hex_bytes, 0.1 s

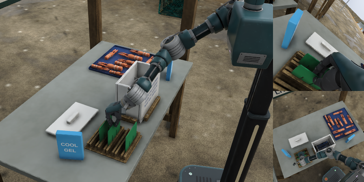R -70 941 1045, 1 100 -1, -92 1 39, 0, tips 15 37 125, 24 52 125, 7 52 126, -10 40 66, -22 39 60. Base. Camera 1063, 2 58 81, 100 -4 0

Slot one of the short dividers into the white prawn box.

800800800800800800FFF80E8447DA7F47E67E68017E77E68008007F380D8007F3800800800
